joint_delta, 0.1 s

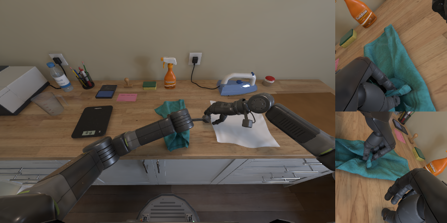R joints 40 59 -44 106 88 -56 -30, 448 -217 988, 7 12 -99, 50 86 14, 14, tips 15 32 124, 21 61 126, 4 62 126, -13 62 122, -28 64 109. L joints 47 5 -67 97 10 -99 72, 445 -57 939, 0 0 -100, -100 -8 0, 1, tips 14 -35 125, 17 -51 126, 5 -50 126, -12 -48 122, -28 -49 109. Torso joints 389. Base. Head 0 48. Camera 71 -3 1480, 67 0 -74, 0 -100 0

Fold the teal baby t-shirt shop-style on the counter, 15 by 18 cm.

R500500500500500500500499t500500500i500500500m500499500r500500500l500500500 L511508502515514488502499t503475490i502515494m500508496r500500500l500500500 B500500500 E499499
